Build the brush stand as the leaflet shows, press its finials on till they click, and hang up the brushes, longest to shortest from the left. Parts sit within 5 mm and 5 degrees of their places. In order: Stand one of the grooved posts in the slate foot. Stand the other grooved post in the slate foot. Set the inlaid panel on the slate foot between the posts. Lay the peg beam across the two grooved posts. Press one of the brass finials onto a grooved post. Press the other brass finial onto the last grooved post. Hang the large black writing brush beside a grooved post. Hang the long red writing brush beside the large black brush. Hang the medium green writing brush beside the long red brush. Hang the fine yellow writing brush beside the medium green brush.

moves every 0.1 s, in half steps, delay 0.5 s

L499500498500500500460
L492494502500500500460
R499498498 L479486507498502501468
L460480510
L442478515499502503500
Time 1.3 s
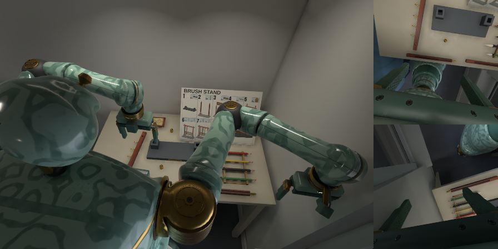C547 R585646307501600500402501520110e533603356 L456643368500600501598500481110e387585386

L431484515501500502500
L426492510e425504495
L436496507500498500500e431508494
L454496504500498500500
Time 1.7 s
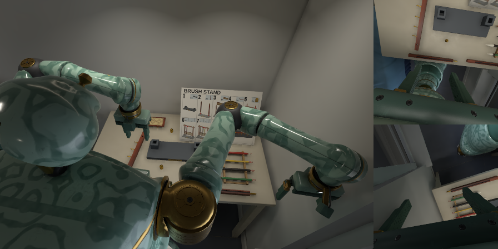C547 R585646307500600500402501520110e533603357 L453641369500600500598500480061e385584386

L476498502
L492498502
L497498499500500500500
hold
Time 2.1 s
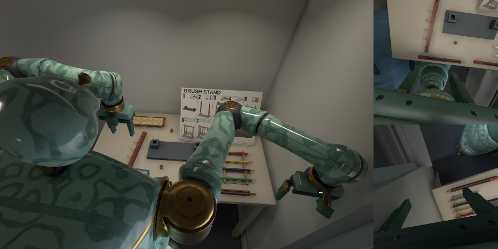C547 R585646307500600500402500520110e533603356 L439638372500600500598500480061e370582385

hold
R498496501 L500500500
R494482510504504500500
R485458522511510499500
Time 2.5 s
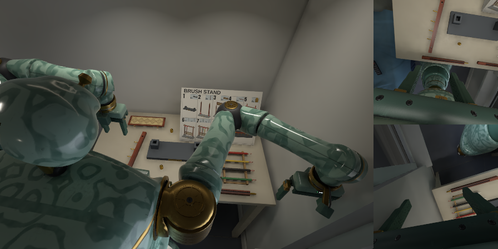C547 R585646307500600500402501520110e533603356 L434638372500600500598500481061e363583384

R472430533519518497500e477436508
R461406541526526497500e467418506
R451388540534530500500e464396497
R444374535541536501500e454376486
